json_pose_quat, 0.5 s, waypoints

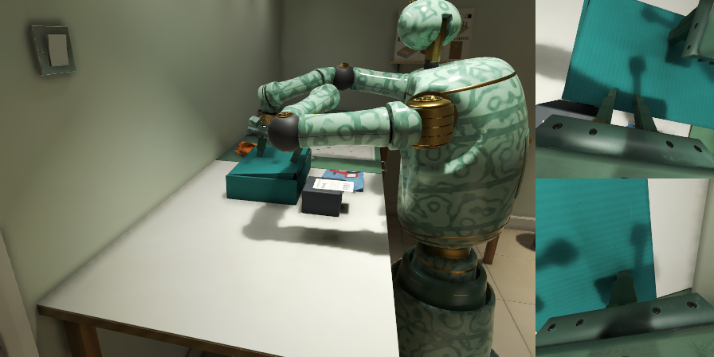R 636 10 881, 20 3 -98, 96 22 20, 0. L 488 52 901, 40 8 -91, 21 -98 0, 30. Base. Camera 91 1106 1266, 40 -84 -37, -91 -42 0
{"right": {"position": [0.636, 0.010, 0.881], "rotation": [0.069, 0.621, 0.778, 0.072], "gripper": 0.000}, "left": {"position": [0.488, 0.052, 0.901], "rotation": [0.020, -0.973, -0.105, -0.206], "gripper": 0.030}, "base": [0.000, 0.000, 0.000]}

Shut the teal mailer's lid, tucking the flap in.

{"right": {"position": [0.636, 0.010, 0.878], "rotation": [0.073, 0.620, 0.778, 0.074]}, "left": {"position": [0.488, 0.052, 0.887], "rotation": [0.023, -0.973, -0.102, -0.204]}, "base": [0.000, -0.001, 0.000]}
